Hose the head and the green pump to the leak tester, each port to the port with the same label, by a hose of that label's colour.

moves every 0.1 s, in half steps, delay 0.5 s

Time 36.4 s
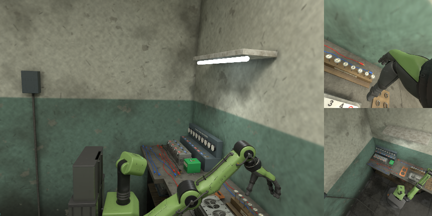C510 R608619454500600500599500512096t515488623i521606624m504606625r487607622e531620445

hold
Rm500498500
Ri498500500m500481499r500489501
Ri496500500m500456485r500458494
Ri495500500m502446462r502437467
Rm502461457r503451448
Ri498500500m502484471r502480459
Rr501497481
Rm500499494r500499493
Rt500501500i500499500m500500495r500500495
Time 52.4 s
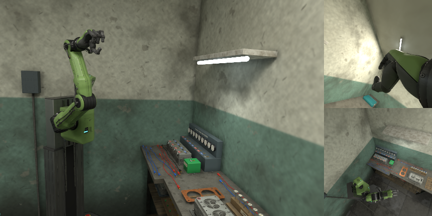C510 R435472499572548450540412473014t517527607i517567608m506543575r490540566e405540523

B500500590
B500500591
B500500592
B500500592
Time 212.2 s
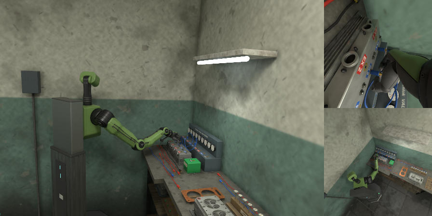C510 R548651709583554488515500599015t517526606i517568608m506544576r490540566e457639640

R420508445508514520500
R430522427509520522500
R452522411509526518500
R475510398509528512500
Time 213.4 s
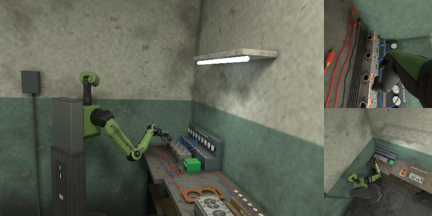C510 R521647681566572477540492591014t517526606i517568608m506544575r490540566e453649613

B500500498
B500500492
B500500482
B500500470
R499500496 B500500460
B500500452
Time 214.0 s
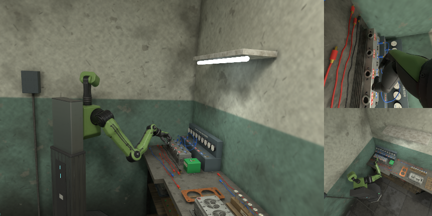C510 R521648680566572476541493591014t517526606i517568608m506544575r490540566e453649613

R499500498 B500500444
R502500499500500500500 B500500437
B500500430
B500500425
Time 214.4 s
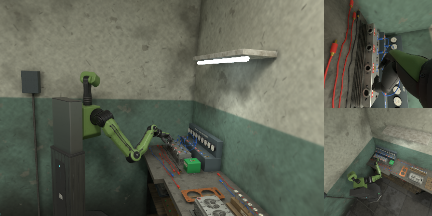C510 R524647670564572472546493588014t517526606i517568608m506544575r490540566e452649605

R499498498 B500500420
B500500417
B500500414
B500500413
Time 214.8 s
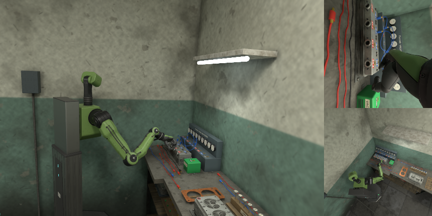C510 R530648641559572462560493579014t517526606i517568608m506544575r490540566e448649588

B500500413
B500500415
B500500418
B501500422
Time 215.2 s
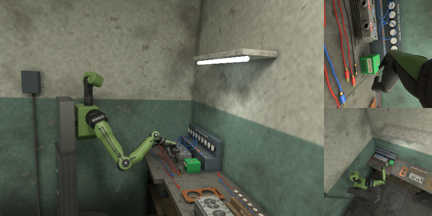C510 R530647601548571450577493564014t517526606i517568608m506544575r490540566e438649568

B501500426
R500500500 B500500433
B500500440
B500500448
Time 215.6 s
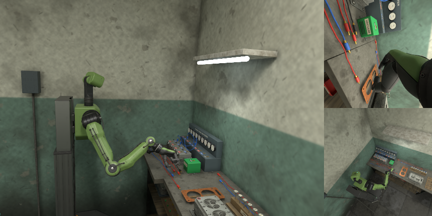C510 R520648559535572439590493543014t517526606i517568608m506544575r490540566e422649549

B500500457
R501500502 B500500466
B500500476
R501500502 B500500486
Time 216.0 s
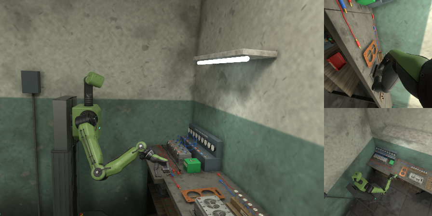C510 R504648526522572434597493524014t517526606i517568608m506544575r490540566e407649538

R503500501 B503500495
B514500500
R503500501 B528500501
B537500500
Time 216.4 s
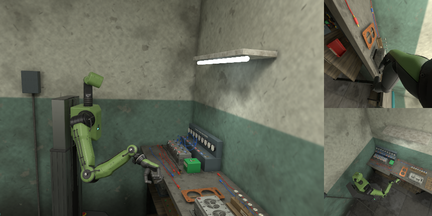C510 R492648510514572432599493512014t517526606i517568608m506544575r490540566e398649533

B535500500
B523500500
B508500503
B499500512
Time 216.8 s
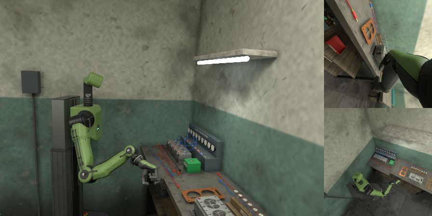C510 R493647508513572431599492511014t517526606i517568608m506544575r490540566e403649532

B498500526
R503500503 B499500541
B500500553
R503500503500500500500 B500500563
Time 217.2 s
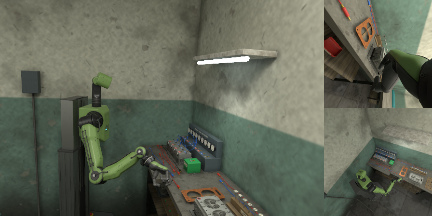C510 R507648507513572432599493511014t517526606i517568608m506544575r490540566e414649532

B501500571
B500500577
R503500501 B500500580
B500500581
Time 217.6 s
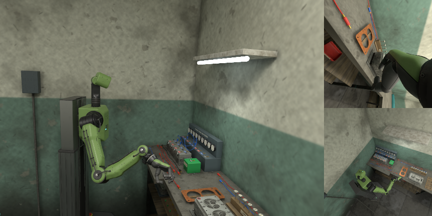C510 R514648518519572433598493519014t517526606i517568608m506544575r490540566e422649537

R499498503 B500500580
R499500503 B500500577
B500500571
B500500563
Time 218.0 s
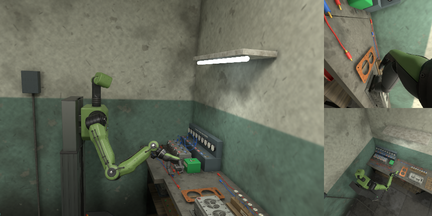C510 R532648550532572438592493539014t517526606i517568608m506544575r490540566e438649549

R499500498 B500500553
B500500541
B500500528
B500500515
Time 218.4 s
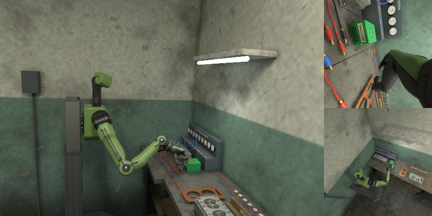C510 R543647588545572447581493558014t517526606i517568608m506544575r490540566e452649566

R499500496
hold
hold
R501500502
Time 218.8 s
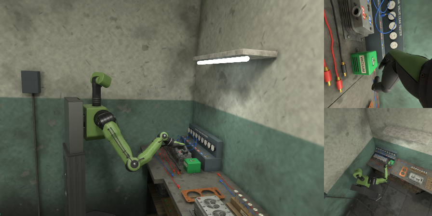C510 R546647613552572454572493569014t517526606i517568608m506544575r490540566e458649577

hold
hold
R497500497500502500500
R480508482503508503500
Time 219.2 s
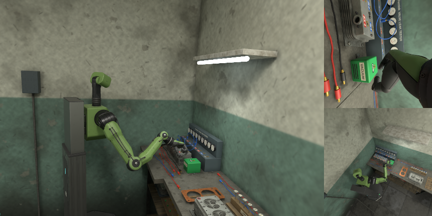C510 R546647615553572454571493570014t517526606i517568608m506544575r490540566e458649577

R461518462507516506500
R442530439508528510500
R431540424510536513500
R430554420510538515500
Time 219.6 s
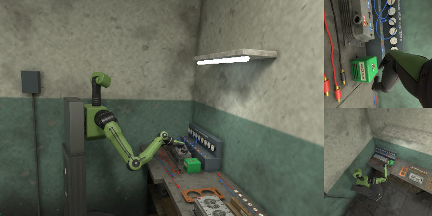C510 R546648615553572454571492570014t517526606i517568608m506544575r490540566e458649577

R437564428508536514500
R458562454505524513500
R481550479503510507500
R494530496501502504500
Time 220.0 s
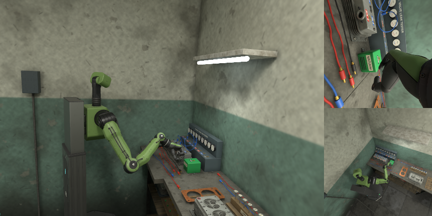C510 R535653604540578451582494556014t517526606i517568608m506544575r490540566e453649565

R498512501
hold
R500502500
hold
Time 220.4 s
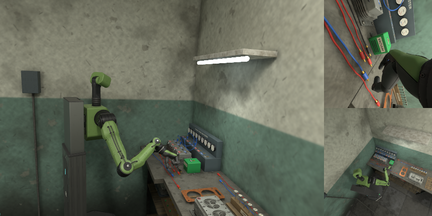C510 R525666593524582449591499541014t517526606i517568608m506544575r490540566e446648555

R500500500
hold
hold
hold
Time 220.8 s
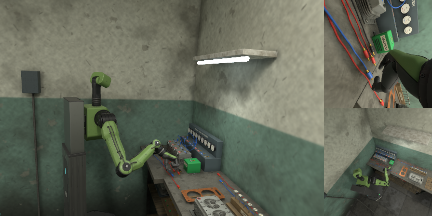C510 R525667593524583449591499541014t517526606i517568608m506544575r490540566e446648555

R501498502
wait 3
R498514501501500502500
R498528501
R497540499503498503500
R500540500503498503500
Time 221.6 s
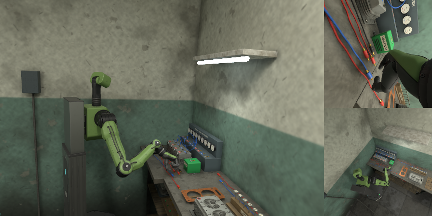C510 R525667594524583449591499541014t517526606i517568608m506544575r490540566e446648555

R498530501
R499518503
hold
R500504500500500500500
R500502500
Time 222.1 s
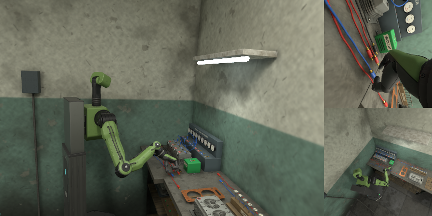C510 R525673593523584450591500542014t517526606i517568608m506544575r490540566e443650555

hold
hold
Rt500504500i500496500
Rt500505500i500495500
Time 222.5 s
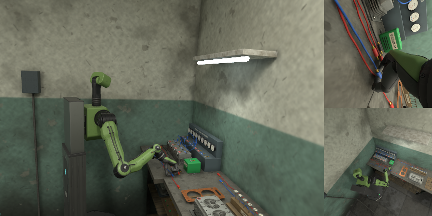C510 R525676594522584451591501542014t517526606i517568608m506544575r490540566e442650555

Ri500495500
Ri500495500
Rt500502500i500495500
Ri501495500
Rt501503500i501495500
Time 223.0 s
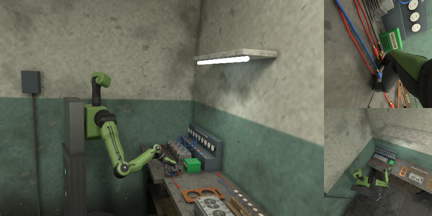C510 R525677593522584451591501542011t517528606i517566608m506544575r490540566e442650555

Rt500504500i500500499
Rt500505499
Rt501505497i501494497m500500499
Rt502514491i503484491m500500497r500501498
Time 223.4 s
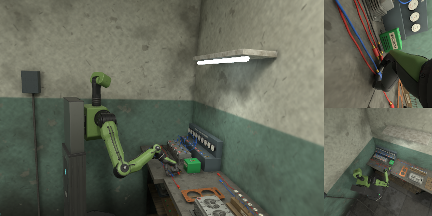C510 R525677594522584451591501542005t517532607i518560608m506544575r490540566e442650555

Rt503522485i505477484r500500497
Rt504525483i505476482m500500497r500500497
Rt503523485i504478484m500500497r500500497
Rt503519489i504481488m500500497r500500497
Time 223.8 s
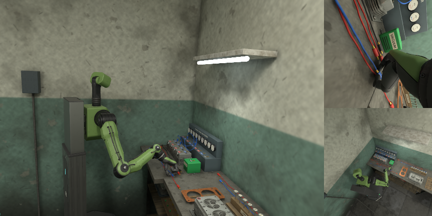C510 R525677594522584451591501542003t517534607i518560608m506544575r490540566e442650555

Rt502514492i503484491m500500497r500500497
Rt501511494i502487493m500500497r500501497
Rm500500497r500501497
Rm500500497r500501497
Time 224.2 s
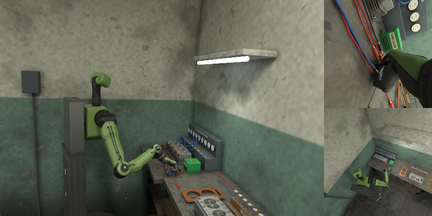C510 R525677594522584451591501542001t518535605i519557607m506544571r490540563e442650555

R500502500500500500500t503514493i500485491m500500497r500501498
R500504500t503517491i499483489
Rt504518490i501481487m500501498r500501499
Rt504520488i504479485r500501499
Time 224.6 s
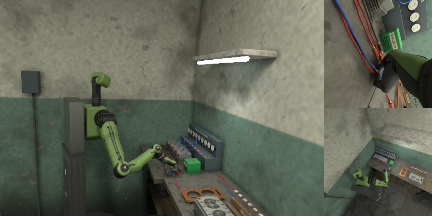C510 R525676594522584451591501542001t517534606i521557608m506544567r490541559e442650555

hold
R499496498t504515492i503483489m500501499r500501499
R499486498499500498500t504514493i503484490
R503468503500502496500t503512494i502486492
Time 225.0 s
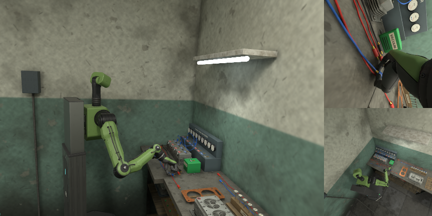C510 R525677594522585452591500542001t515535606i519557609m506544564r490542556e442650555

R507452508502506495500t503512494
R517438526515512490500r500500501
R527430545531520486500m500499501
R534436560544526485500
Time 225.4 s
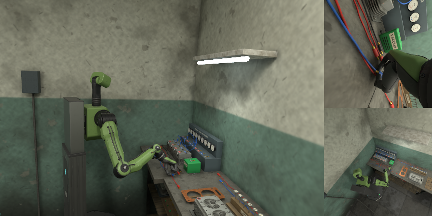C510 R525676594522584451591500542001t515535606i519557609m506545562r490544555e443650555

R538448564551526486500
R540454564552524486500t503514492i502485490
R540454564552524486500t504517491i503482488
R540448564554524489500t504519489i503480486
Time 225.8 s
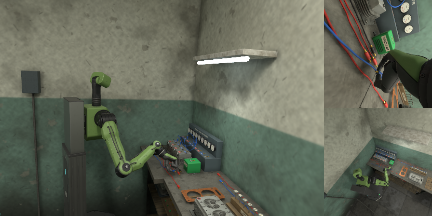C510 R527666597524586456593493537002t516535606i520557609m506546562r490544555e448649558

R542444563553524492500t505522486i505478483
R534452553545518493500t504520488i504480485
R524466538532512494500t503515491i503484489m500501499r500500499
R513482521518506497500t503512494i502486492
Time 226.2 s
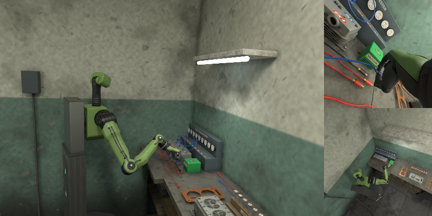C510 R535655611528595483596474513001t516535606i519557609m506545563r490544556e454650569

R506492509
hold
hold
hold
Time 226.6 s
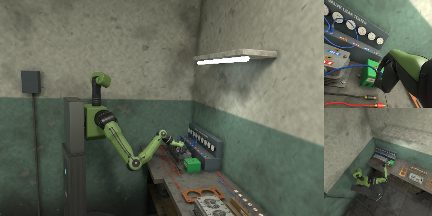C510 R543645624533594511594469489001t516535606i519557609m506545563r490544556e459649578

hold
hold
R499502498
hold
